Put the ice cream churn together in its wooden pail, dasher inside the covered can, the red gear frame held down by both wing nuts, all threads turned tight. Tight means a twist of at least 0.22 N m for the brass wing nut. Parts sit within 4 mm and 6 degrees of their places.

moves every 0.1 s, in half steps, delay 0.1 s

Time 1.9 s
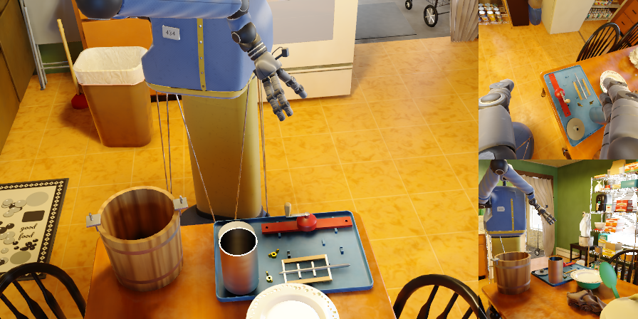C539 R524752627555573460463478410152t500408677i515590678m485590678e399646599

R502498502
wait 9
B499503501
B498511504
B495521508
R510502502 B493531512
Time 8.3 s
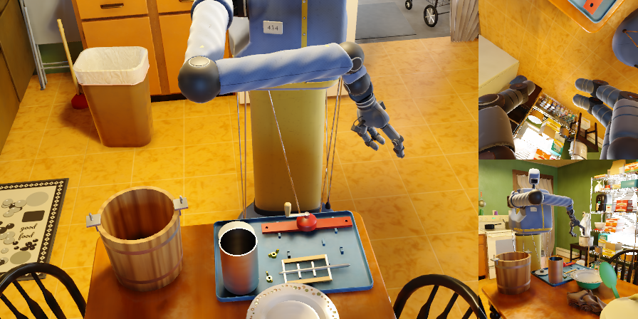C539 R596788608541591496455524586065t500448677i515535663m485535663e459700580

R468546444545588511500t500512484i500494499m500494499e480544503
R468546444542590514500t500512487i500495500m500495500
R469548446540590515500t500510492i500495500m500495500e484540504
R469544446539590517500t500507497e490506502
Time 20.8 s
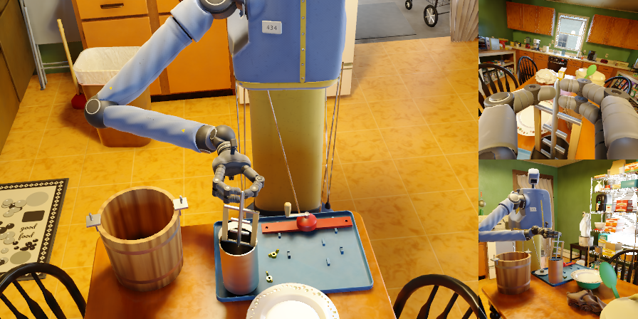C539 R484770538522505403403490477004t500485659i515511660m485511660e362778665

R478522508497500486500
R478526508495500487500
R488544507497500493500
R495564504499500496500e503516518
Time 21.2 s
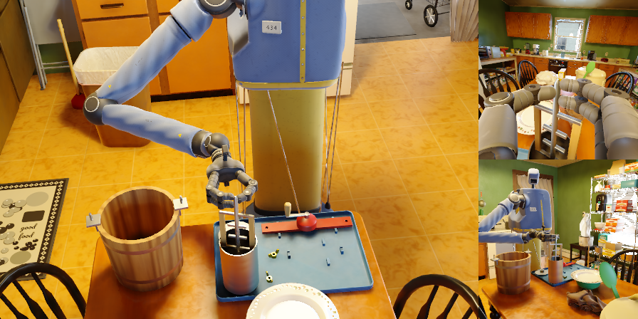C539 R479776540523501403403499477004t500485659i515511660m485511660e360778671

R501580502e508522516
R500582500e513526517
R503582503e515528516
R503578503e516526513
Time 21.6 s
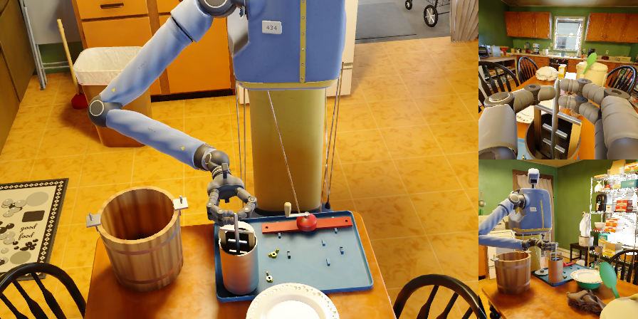C539 R478793540523500403403500477004t500485659i515511660m485511660e362784675

R503562501e512520510
R501546502e509514507
R501528502e504508505
R503514503e501502502
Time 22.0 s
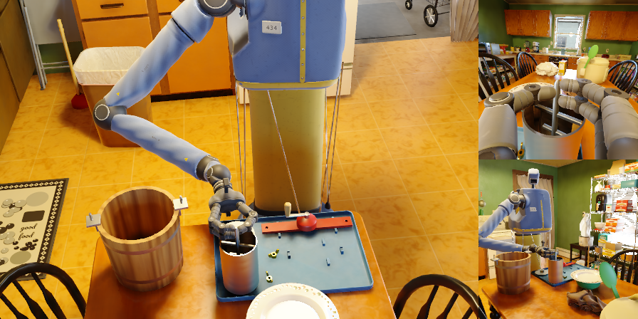C539 R478806540523500403403500477004t500485659i515511660m485511660e365789677

hold
hold
Rt500513492i500489494m500491495
Rt500504497i500496498m500497498
Rt500499500i500501500m500501500
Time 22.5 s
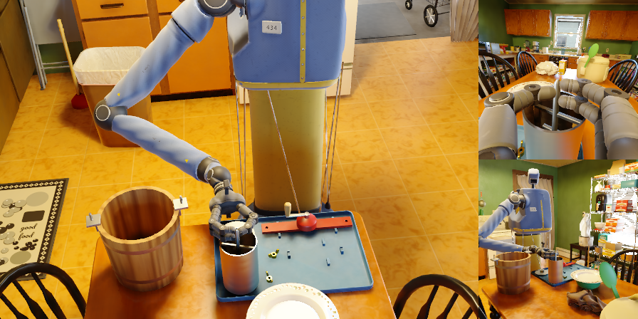C539 R479807540523500403403500477004t500485659i515511660m485511660e365789677

Rt500498500i500502500m500502500
Rt500496500i500504500m500504500
Rt500495500i500505500m500505500
Rt500492500i500510500m500510500
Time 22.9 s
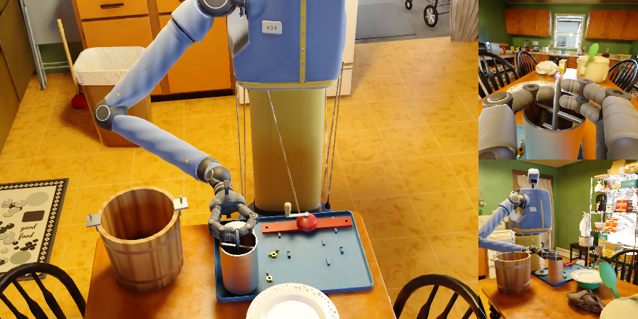C539 R479808540523500403403500477009t500482659i515514660m485514660e365789677

Ri500508500m500508500
Rt500497499
hold
hold
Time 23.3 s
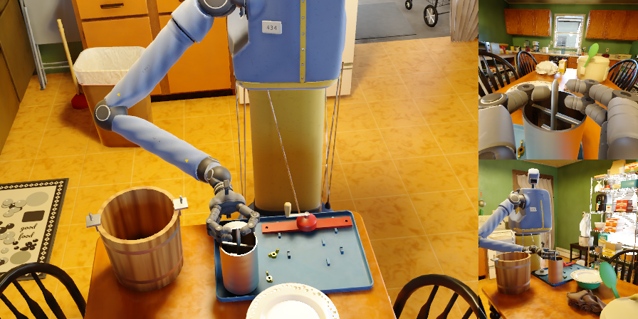C539 R479807540523500403403500477024t500476659i515522660m485522660e365789677

hold
hold
hold
R503486501
R503470501
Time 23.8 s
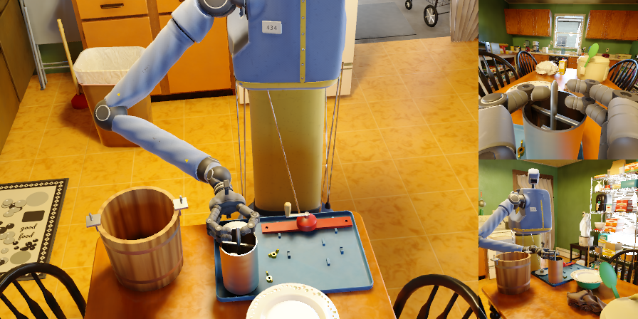C539 R479807540523500403403500477024t500476658i515522660m485522660e365789677

R501448502498500507500
R501430504498500518500t500496500i500504500m500504500
R503424503497500537500t500488502i500512500m500512500e471454481
R503428503495498555500t500485508i500520513m500520513e469444473
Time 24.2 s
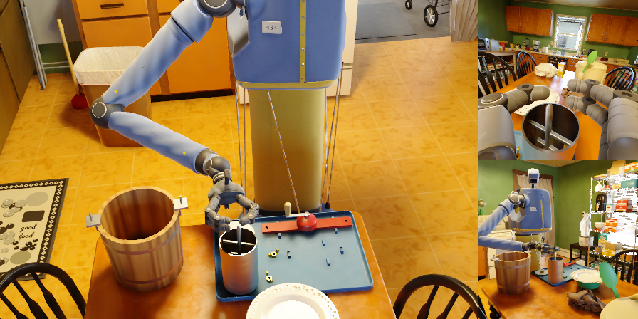C539 R478796540522502403403490478028t500474658i515524660m485524660e363786676

R503438501495496577500t500478517i500523517m500523517e469440473
R503450503494494592500t500475515i500527514m500527514e471442475
R503452503492492597500t500472509i500526506m500526506e473440474
R503456503492490597500t500473503i500525502m500525502e473436474
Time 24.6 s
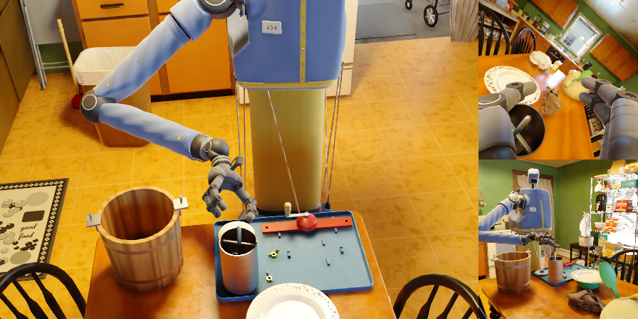C539 R479784540522511403427436476085t500447675i515554677m485554677e358775670

R503460503494486598500t500482500i500517501m500517501e473432474
R503466503496484598500t500490499i500509500e474432476
R503474503494482598500e474430478
R505484502495478596500t500498500e479432478
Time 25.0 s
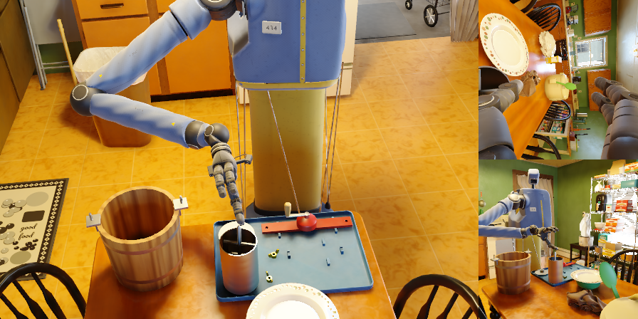C539 R478777540520522404492403477128t500424677i515574678m485575678e354763664

R503496503495476596500e481436479
R503504503497474595500
R503506503497472593500
R503508503499468592500e493438475
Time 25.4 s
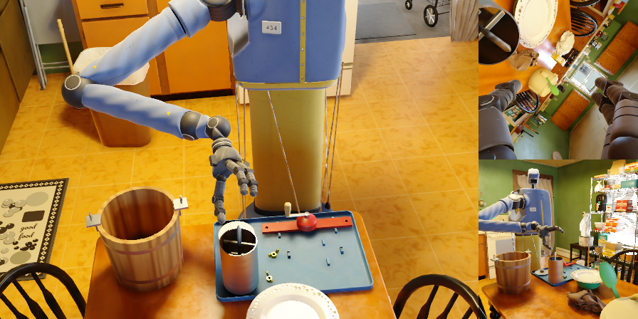C539 R479777540518532407562423486130t500423677i515575678m485575678e351751658

R505510502499466592500e493436471
R505510502499464592500e500440466
R506510504500462592500e507444461
R503508503502460589500e509444460
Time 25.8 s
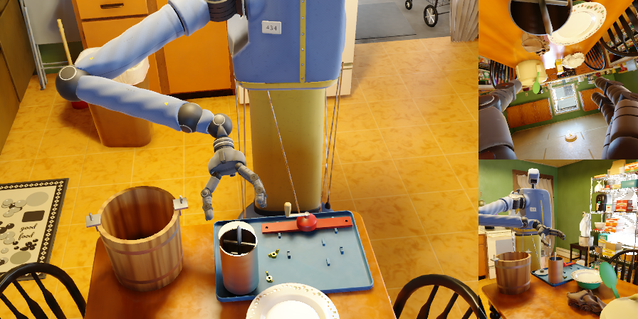C539 R479780540516541410598483509130t500423677i515575678m485575678e351740651

R503510501501458587500e512446459
R503510501502456589500e517448453
R503510503503454587500e521448454
R505508502505452586500e524448450
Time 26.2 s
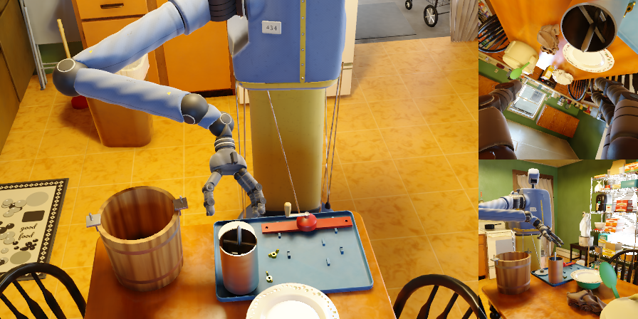C539 R479782541514551415580545540130t500423677i515575678m485575678e353729642

R505510502504450584500e525450454
R505510502503446582500e522452462
R503510501504446580500e523454464
R504508500505444581500e526456460
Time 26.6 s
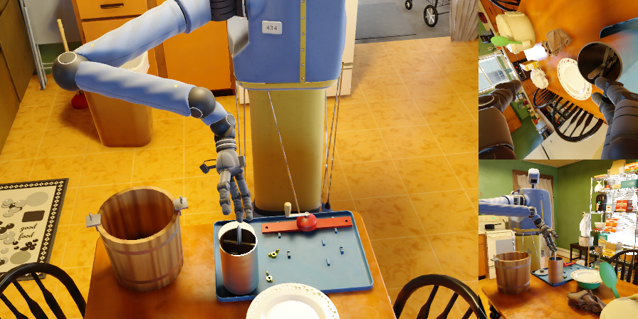C539 R478785541512560420518577561130t500423677i515575678m485575678e358718633

R505510502504440580500e525456469
R506514504506438577500
R503518503507438574500
R504518500506436573500
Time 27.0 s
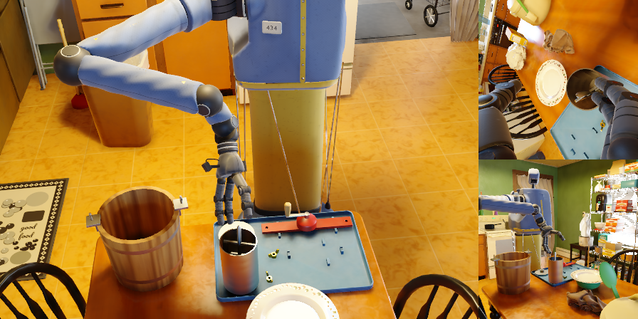C539 R479789541509568427446565554130t500423677i515575678m485575678e363709626

R505522502507432570500
R503522503506432568500e517476483
R503522503505438560500e517476483
R503520501506448549500
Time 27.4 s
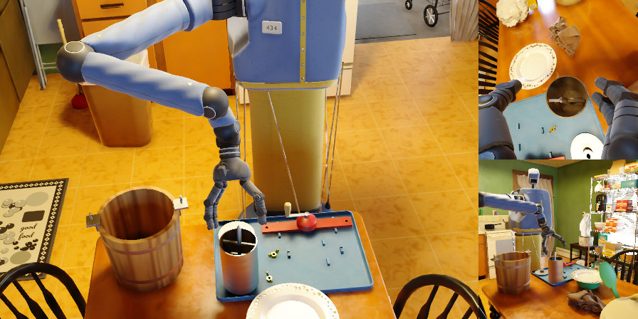C539 R479794541506575434404522516130t500423677i515575678m485575678e368703621

R504514500506466532500
R503508503503480518500
hold
R501498502501498502500
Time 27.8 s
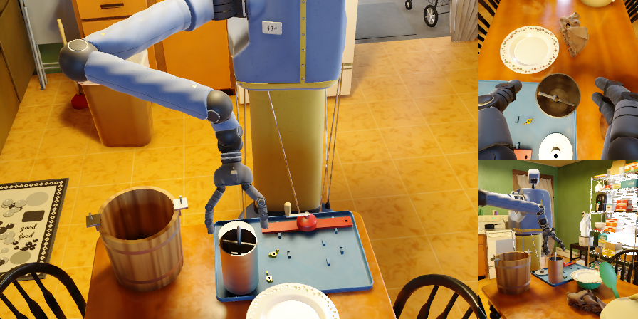C539 R479798541505578438400500493130t500423677i515575678m485575678e372701618

hold
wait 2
Rt500498500i500503500m500503500
Rt500493501i500508501m500508501
Rt500490501i500512500m500511500
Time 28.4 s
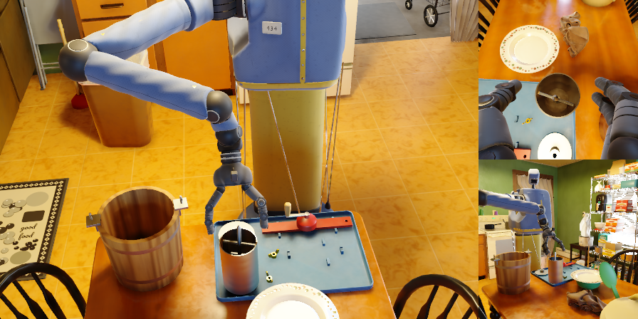C539 R479798541505578438400500493131t500422677i515576678m485576678e372701618

Rt500491501i500512500m500510500
Rm500507499
Rt500495499
Rt500497499
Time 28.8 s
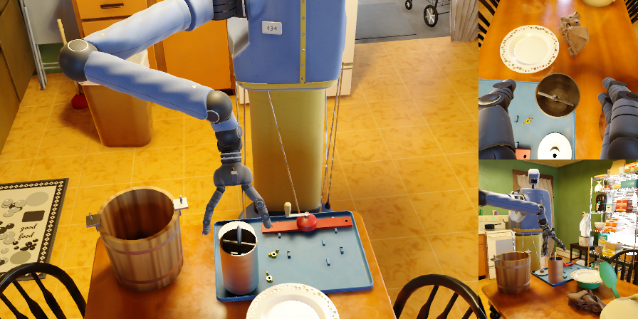C539 R479798541505578438400501493152t500411678i515591678m485589678e372701618

Rm500501500
R503498503t500504500i500495500m500496500
R503500503t500512500i500488500m500488500
R503506503m500488500
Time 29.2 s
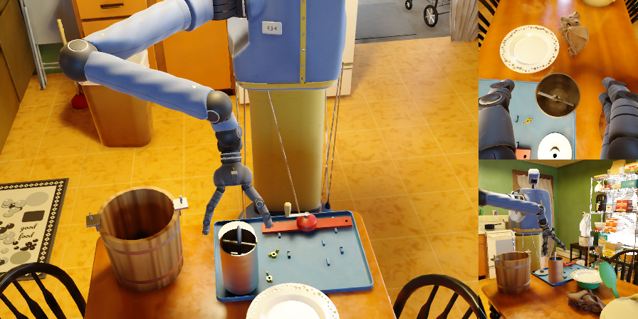C539 R479798541505578438400501493152t500411677i515587679m485587678e372701618

R503514501t500510499i500491499m500491499
R501522502501500502500t500504501i500497501m500497501
R501526502t500497500i500499500m500498500
R503528501t500499500i500499500
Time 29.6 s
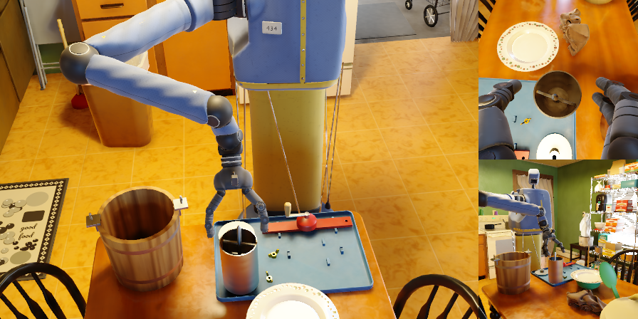C539 R479802541504579439400500493133t500422677i515577679m485576678e372703617

R503534503t500502499i500498499
R503540503t500511502i500493501m500493501
R503542503t500502500i500500499m500501500e495526504
R501542504t500506501i500496501m500495501
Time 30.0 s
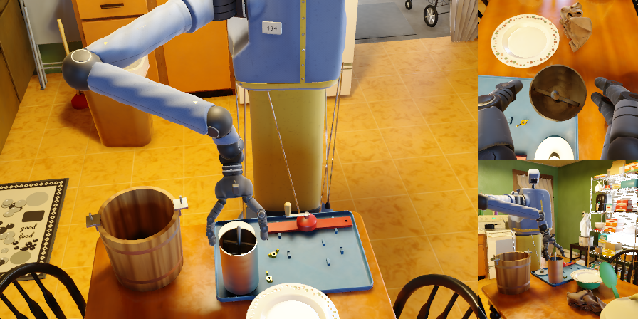C539 R479811541504579439400500493125t500426678i515573679m485572679e372708617

R503530501t500499498i500499499m500499499
R503518503t500502498i500496499m500497499
R503506503t500502499i500497499m500498499
Rt500504500i500496500m500496500
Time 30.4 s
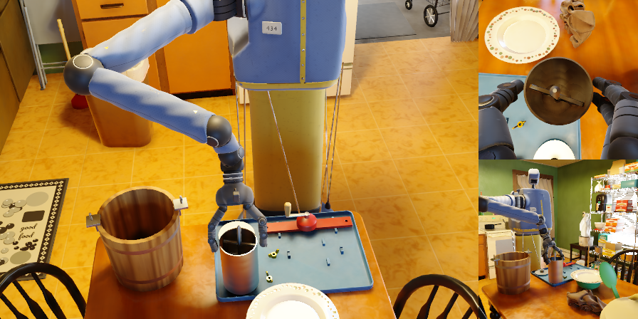C539 R479817541504579439400500493120t500427676i515570678m485570678e373712617

Ri500494500m500495500
Rt500503500m500495500
Rt500503500i500495500m500495500
Rt500503500i500495500m500495500
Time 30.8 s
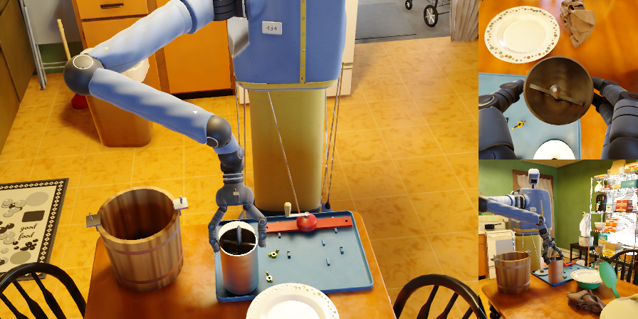C539 R479817541504579438400500493111t500431677i515565678m485565678e372712617

Rt500503500i500499500m500499500
Rt500504500
Rt500509501i500492501m500492501
Rt500520500i500482500m500482500
Rt500529499i500474499m500475499
hold
Rt500531498i500474499m500475499
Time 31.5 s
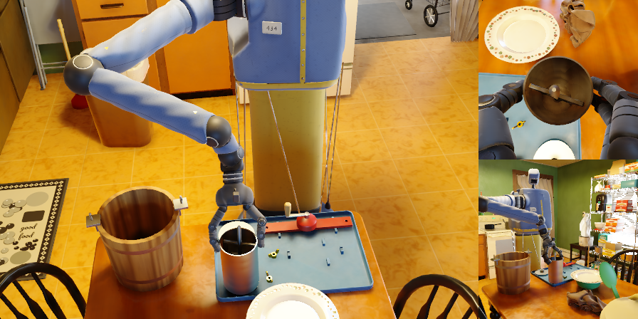C539 R479817541504579439400500493104t500435677i515561678m485562678e372712617

Ri500475499
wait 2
R503490501
R501478502
R497454503500502500500
R490428508
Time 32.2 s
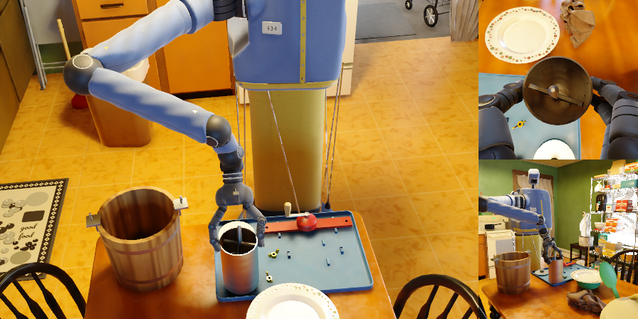C539 R479816541505579439400500493104t500435677i515561678m485561678e372712617

R479402512500506500500
R466386513501508502500e480430520
R456384514501510502500e475430524
R451386516501512502500e470434535
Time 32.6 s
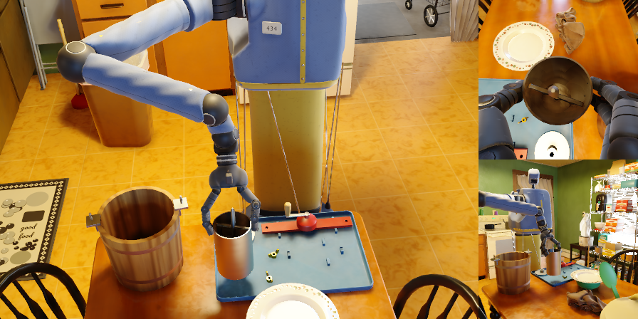C539 R474798543503579439400500496104t500435677i515561678m485561678e369700620

R446386516501512502500e468436540
R446384516501512502500e471436541
R447384518501512502500e473438542
R445386519501512502500e473442547
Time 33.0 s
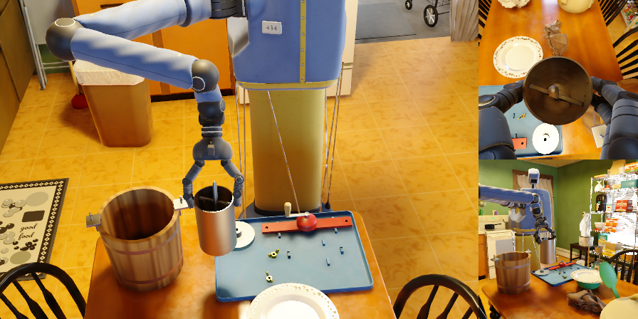C539 R462775546498579439400500504104t500435677i515561678m485561678e363686628

R439392519501514502500e468448552
R433400521499516503500e465456556
R422420525501518502500e464472558
R410440528501520502500e459482567
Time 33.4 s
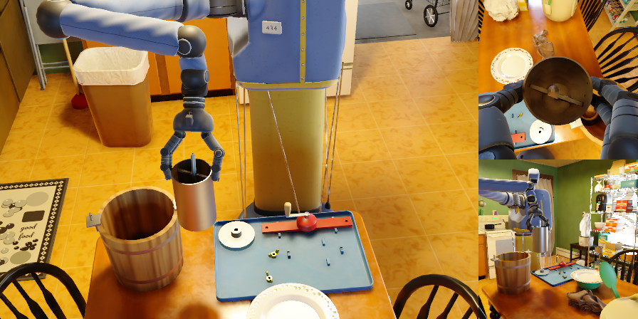C539 R448753550492579439401500514104t500435677i515561678m485561678e356675639

R398466530500522500500e458486576
R392488532500524500500e456490581
R394510531501524502500e457504574
R399526532499522503500e460516571
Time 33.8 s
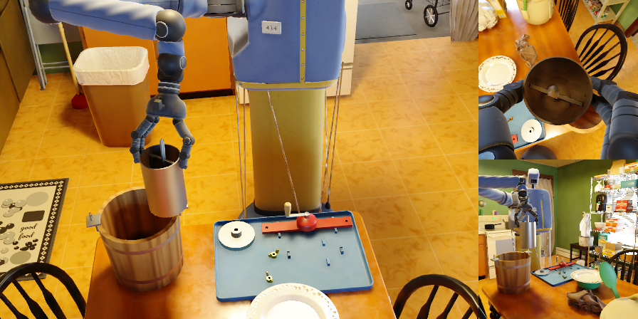C539 R426746556483579441404501529104t500435677i515561678m485561678e347671654

R416548527499518503500e468524557
R436566522501516502500e471532543
R463586514e481544522
R484600508500504500500e489550506
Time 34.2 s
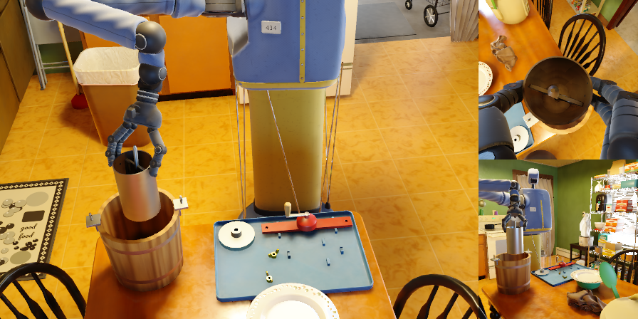C539 R407757561474579444409500542104t500435677i515561678m485561678e341675666

R496612506e494556496
R501612504e495554493
R503604503498500501500e496548495
R504588505e496544500
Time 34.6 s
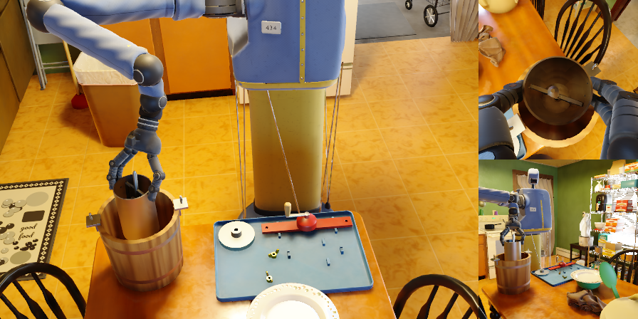C539 R404782562473579445410499544104t500435677i515561678m485561678e340685664

R506560504e495534504
R504534505
R504512505
hold
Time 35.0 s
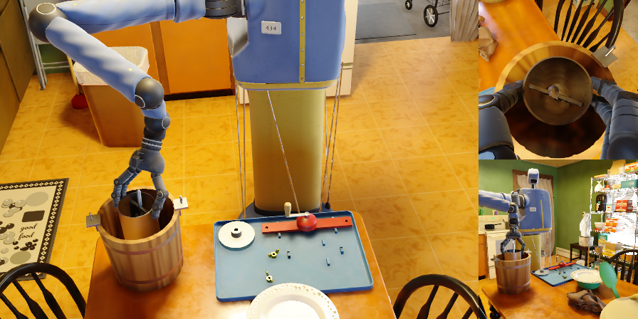C539 R404797562472579445410499544104t500435677i515561678m485561678e340691662

hold
R504492500
hold
hold
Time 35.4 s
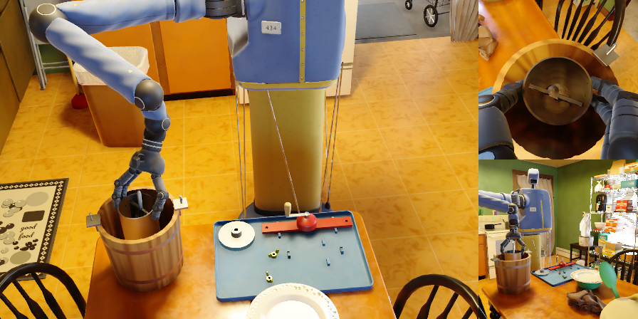C539 R404798562473579445410500544104t500435677i515561678m485561678e340692662

R503502503
R501510504
R501524504
R503536503
